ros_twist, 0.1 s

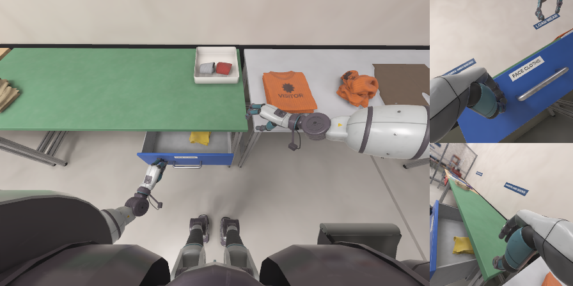R 515 -185 944, 32 35 -88, 59 65 47, 50, tips 22 23 153, 30 93 154, 6 94 154. L 390 294 695, 73 -17 -66, -65 15 -75, 0, tips 21 -50 152, 30 -65 155, 6 -61 153. Base. Head 0 63. Camera 111 0 1513, 46 0 -89, 0 -100 0

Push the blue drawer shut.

right_twist: {linear: {x: 0.000, y: 0.000, z: 0.000}, angular: {x: 0.00, y: 0.00, z: 0.00}}
right_gripper: {position: 0.050}
right_thumb: {thumb_x: 0.000, thumb_y: 0.000, thumb_z: 0.000}
right_index: {index_x: 0.000, index_y: 0.000, index_z: 0.000}
right_middle: {middle_x: 0.000, middle_y: 0.000, middle_z: 0.000}
left_twist: {linear: {x: 0.094, y: -0.008, z: -0.021}, angular: {x: 0.02, y: -0.26, z: 0.22}}
left_gripper: {position: 0.000}
left_thumb: {thumb_x: 0.000, thumb_y: 0.000, thumb_z: 0.000}
left_index: {index_x: 0.000, index_y: 0.000, index_z: 0.000}
left_middle: {middle_x: 0.000, middle_y: 0.000, middle_z: 0.000}
cmd_vel: {linear: {x: 0.000, y: 0.000}, angular: {z: 0.00}}
head: {pan: 0.00, tilt: 0.00}
